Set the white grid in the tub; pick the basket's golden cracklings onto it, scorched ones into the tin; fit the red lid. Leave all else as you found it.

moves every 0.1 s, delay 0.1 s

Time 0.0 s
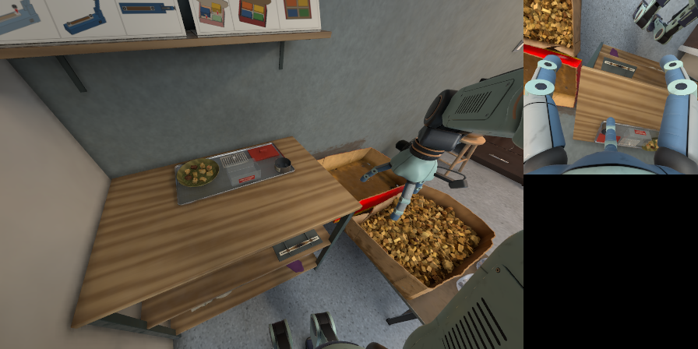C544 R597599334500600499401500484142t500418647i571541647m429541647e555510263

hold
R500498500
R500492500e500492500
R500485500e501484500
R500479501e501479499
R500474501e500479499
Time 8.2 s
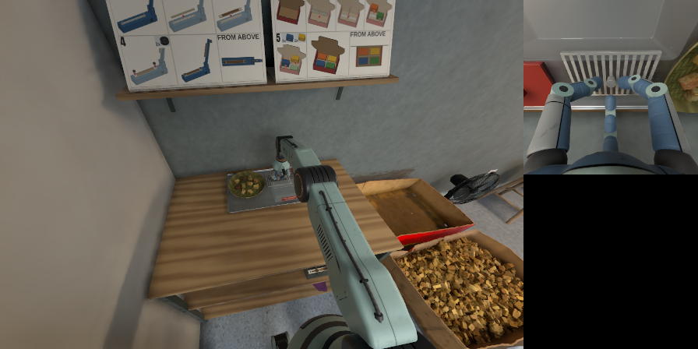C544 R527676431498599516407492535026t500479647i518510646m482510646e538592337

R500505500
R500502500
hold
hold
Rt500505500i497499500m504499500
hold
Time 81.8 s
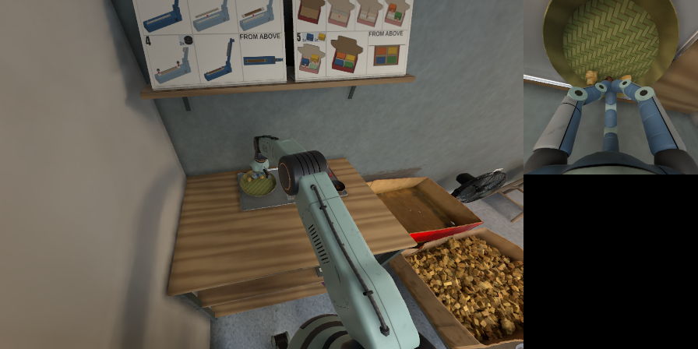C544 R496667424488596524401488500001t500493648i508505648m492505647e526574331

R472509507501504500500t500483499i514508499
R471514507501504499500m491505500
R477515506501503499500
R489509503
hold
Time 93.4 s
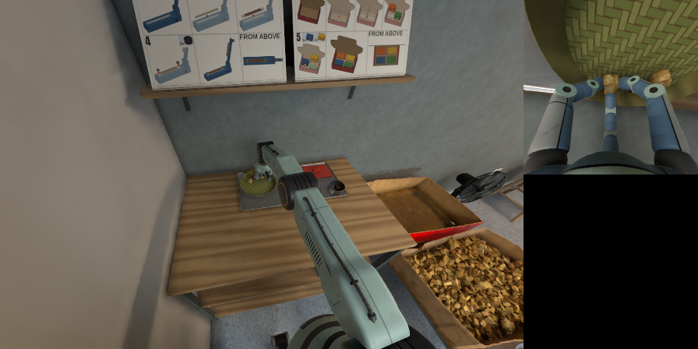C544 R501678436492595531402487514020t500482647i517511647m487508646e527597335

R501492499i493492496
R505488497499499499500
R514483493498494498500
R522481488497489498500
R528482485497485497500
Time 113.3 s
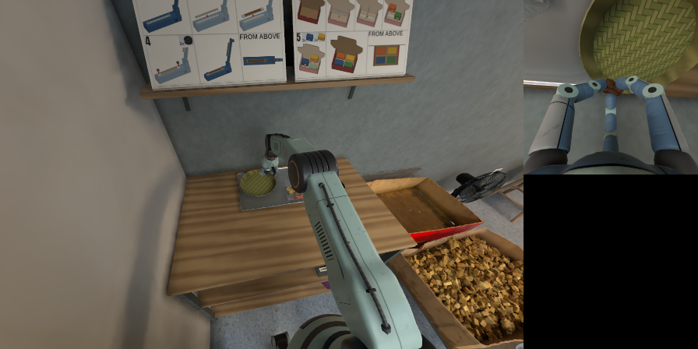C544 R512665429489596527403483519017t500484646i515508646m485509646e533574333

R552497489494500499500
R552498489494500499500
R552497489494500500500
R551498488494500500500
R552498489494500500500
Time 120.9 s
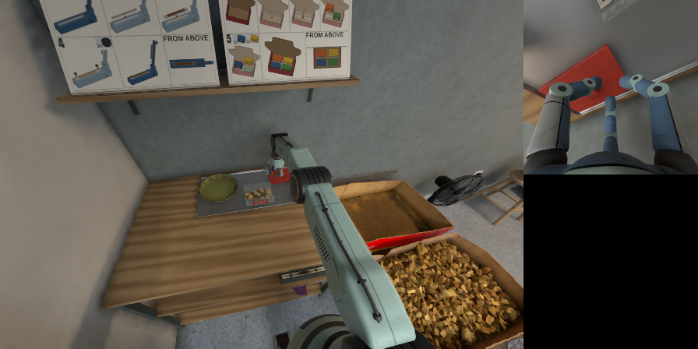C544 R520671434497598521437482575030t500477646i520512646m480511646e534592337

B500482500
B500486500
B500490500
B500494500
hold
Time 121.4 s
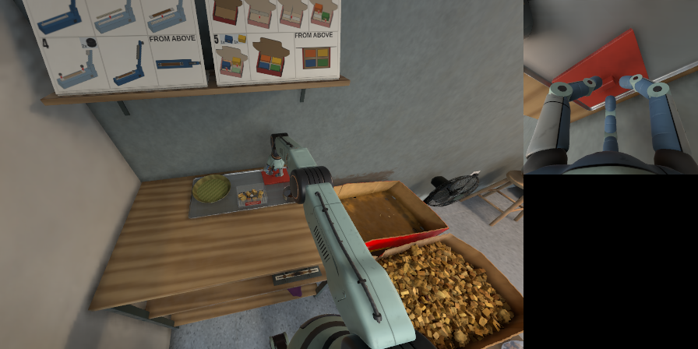C544 R520671434497598521437482575030t500477646i520512646m480511646e535592337

hold
hold
R499507503501500500500
R500513506503500500500
R499515506503500501500
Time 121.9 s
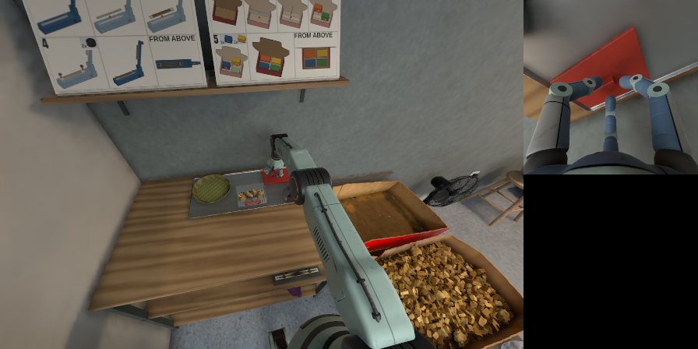C544 R520674435497598522437481575030t500477646i520512646m480511646e535593337

R499510505503500501500
R500506502
R500502501
hold
hold
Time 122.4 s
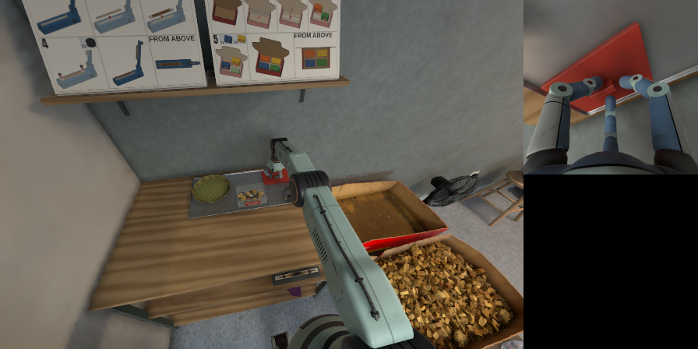C544 R520677436496597525437478574029t500478646i520512646m480511646e535596337

Rt500504500i496498500m503498500
hold
R500501500t500504500i496498500m504498500
Rt500504500i496497500m504498500
Ri496498500
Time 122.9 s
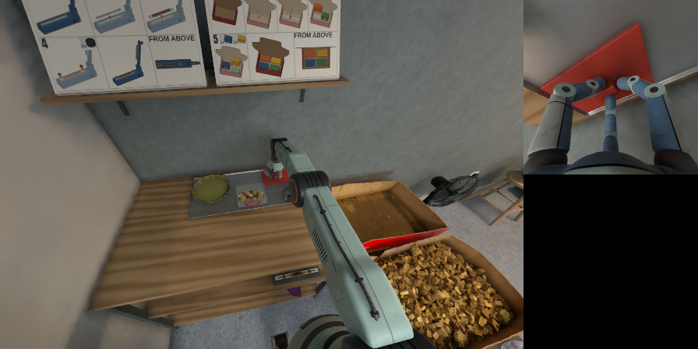C544 R520677436496597525437478574021t500483646i516510646m484509646e535596337

Rt500504500i496497500m504498500
Rt500499500i496497500m499500500
Rt500502499i496498498m504498498
Rt500507497i491495495m510494495
Rt500508496i492495494m511493494
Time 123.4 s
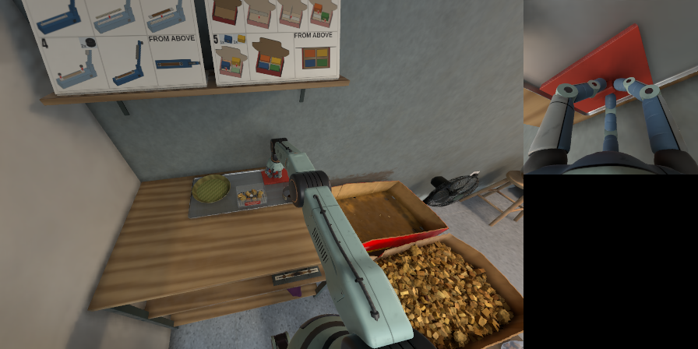C544 R520677436496597525437478574015t500484646i512507646m485508646e535596337

R500498500i493496496
R500491500
R498482499m508494495
R494470494t500507497i493496496
R489461488499500500500
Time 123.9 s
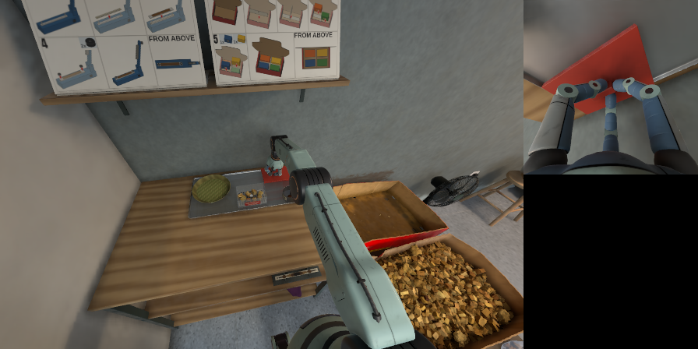C544 R519672436496597525437478574012t500485646i511506645m487508645e535593337

R482463479t500508496i492496495m509493495
R475474471498500499500t500510496i491495495m510492494
R470484467497500499500t500510495i490495495m511491494
R467493464497500499500t500510495m512491493
R467499463497500500500
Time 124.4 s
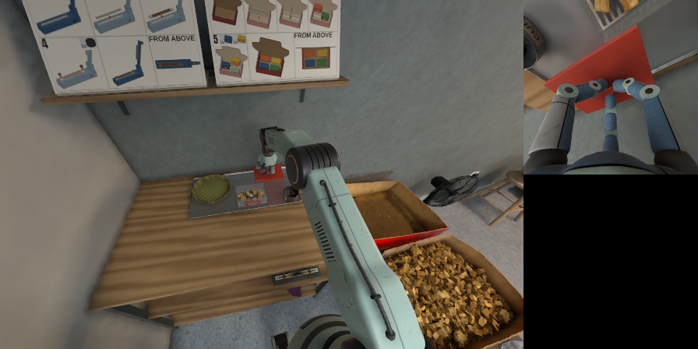C544 R506657422497597523437480575011t500486646i510506645m487507645e529567330

R467503463497499500500
R467504464497499500500
R469504466498500500500
R474503472498500500500t500510495i491494495m511490493
R481502479
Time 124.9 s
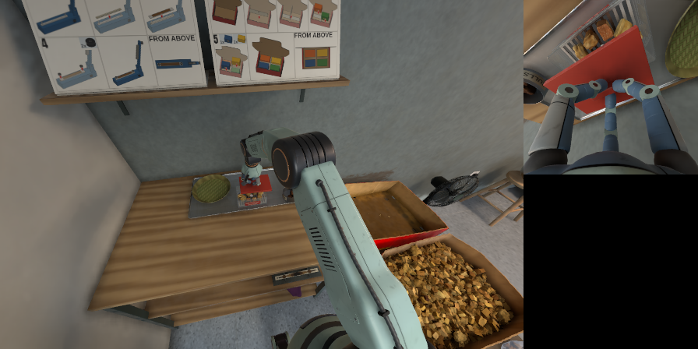C544 R488659402497598519436484575011t500486646i510506645m487507645e521556321

R491501490
hold
R500501500499500500500
R500500500
hold
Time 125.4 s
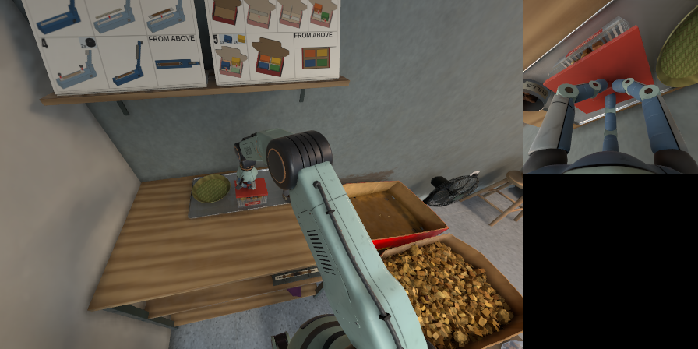C544 R485659398497598517436485575011t500486646i510506645m487507645e518554319

hold
hold
R501502497500500497500
R501504495499500494500
R500506496499500495500t499511495i492495496m511489493
R500508498
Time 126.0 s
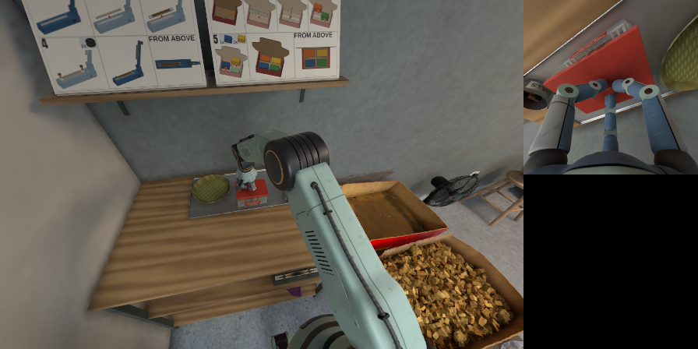C544 R485661397502599516435489576011t500486646i510506645m487507645e517555319

R501507499500500499500
R501505500
R500506500t499512494i493495496
R500508500
R500511500
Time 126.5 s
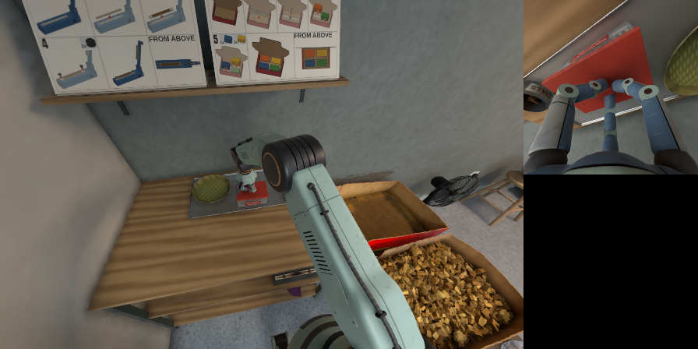C544 R485663397503599517435490575011t500486646i509506645m486507646e515556320

R500513500
R500514500t500509496i490494493m514493492
hold
hold
hold
R500501501
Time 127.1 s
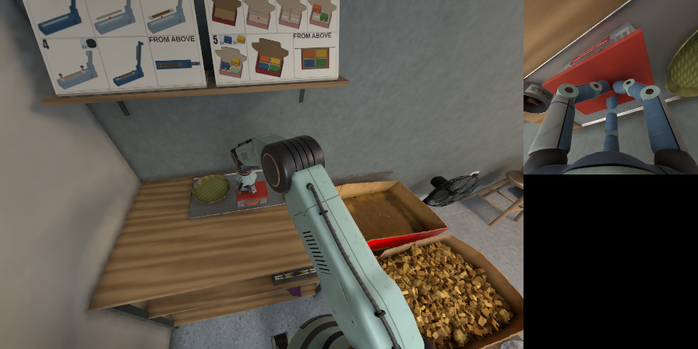C544 R485664397504599517435490575010t500489643i509507644m488510646e515557321

R500492501
R498489504501498501500
R496491505501496501500i491494495m512491493
R497496504
hold
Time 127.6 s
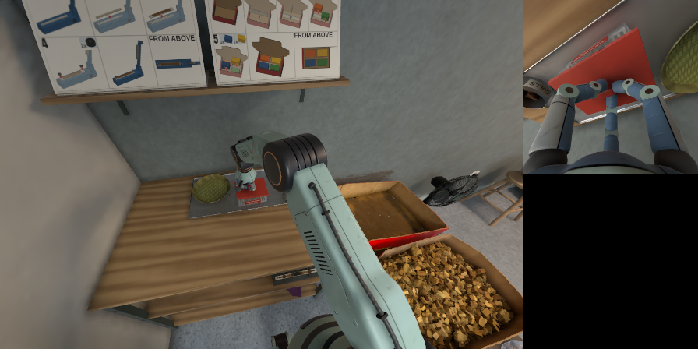C544 R484661398503599517433489574010t500487645i509506644m488509645e516556320

hold
hold
Rt500510495i491495495m511492494
hold
R500501500498500498500
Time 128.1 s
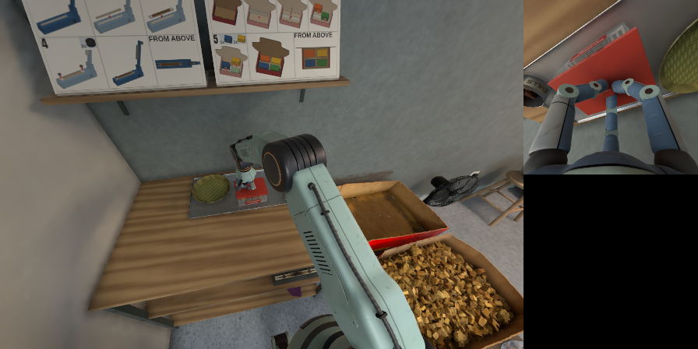C544 R484661398502599517433489573010t500487645i509506644m488509645e516556320

R499502499495501496500
R499503499495501495500
R500503500497501496500
R500504500498501498500
R500505500i491495495m511491493
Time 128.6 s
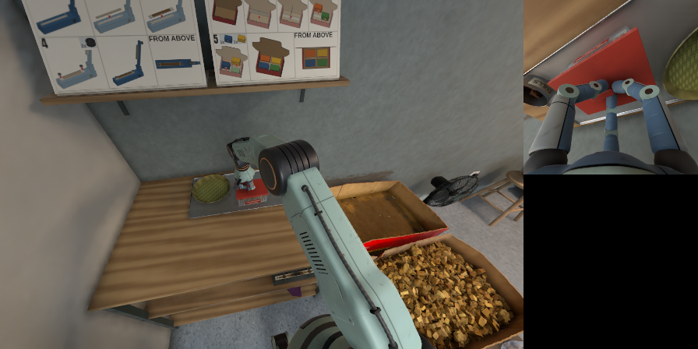C544 R484662398509599511433498575010t500487645i509506644m488509646e514561321

R500506500
R500505500
R500506499
R500508500
R500509500
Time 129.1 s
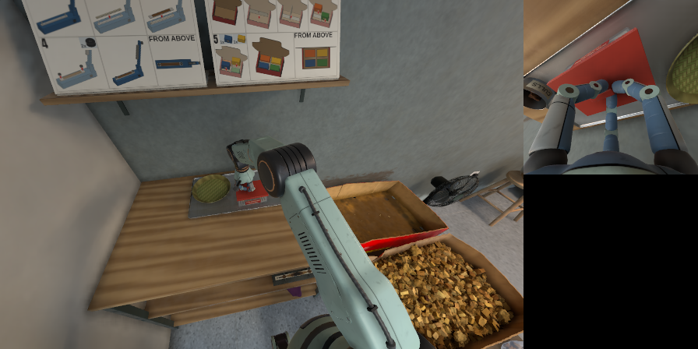C544 R484665398509599510434499575010t500487645i509506644m488509646e513563322

R500508500
Rt500510495i492496496m510490494
R500507500
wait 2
R500506500t500505498i496498498m505495497
R500504500t500499500i499500500m501500500
R500503500t500498500i502501500m498501500
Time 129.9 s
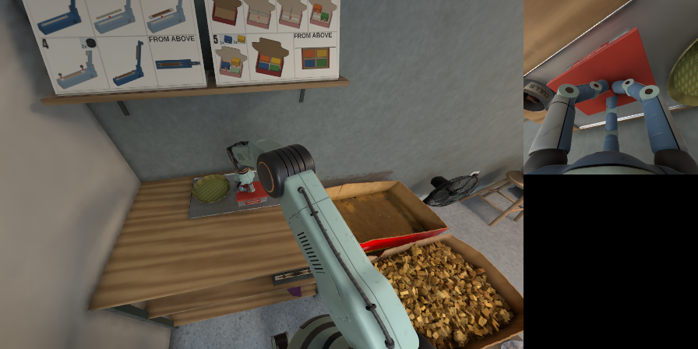C544 R484666398509599510434499575009t500488644i508506644m488509646e513564323

R500502500t500496500i504502500m497502500
R500499500t500488501i512506501m490504500
R500493500t500480502i519510502m486506500
R500480499i515508502m489504501
R501468497t500493501i508504501
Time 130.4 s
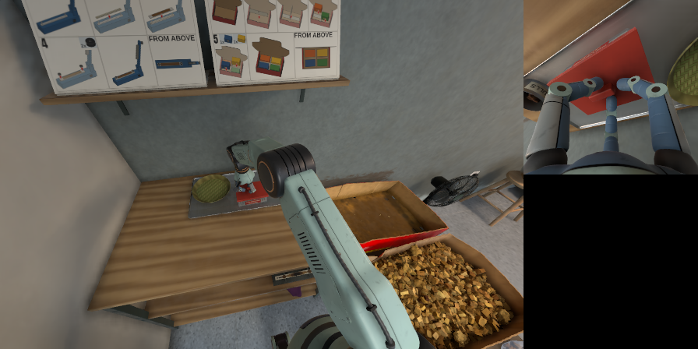C544 R484665398509599510434499575033t500475645i519512645m479514646e513563322

R502459489i502501501
R503457480
R505462473
R506469469
R505478472
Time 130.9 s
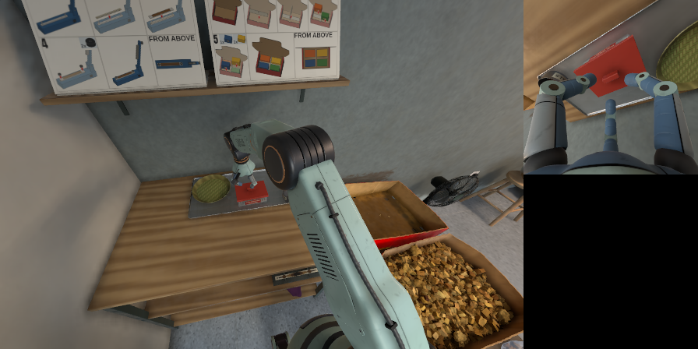C544 R485645390509599510434498575047t500468646i527516647m473516647e516547313

R504487479499500499500
R502494488
hold
hold
hold
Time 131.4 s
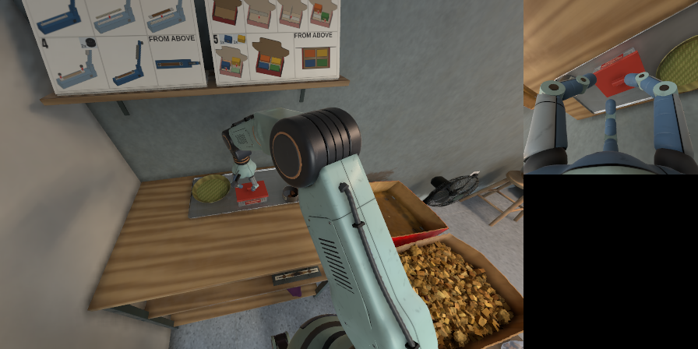C544 R487638380510599510434499575047t500468646i527516647m473516647e519537306

hold
hold
hold
hold
hold
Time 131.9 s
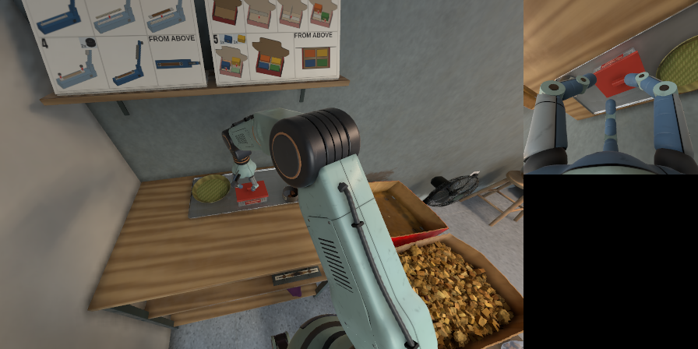C544 R487638380510599509434499575047t500468646i527516647m473516647e519537306

hold
hold
hold
hold
hold
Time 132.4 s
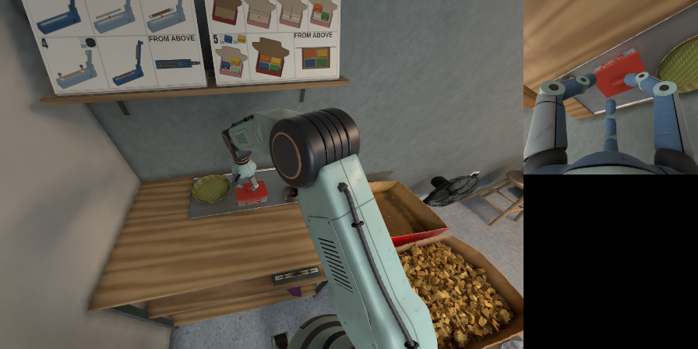C544 R487638380510599509434499575047t500468646i527516647m473516647e519537306

done
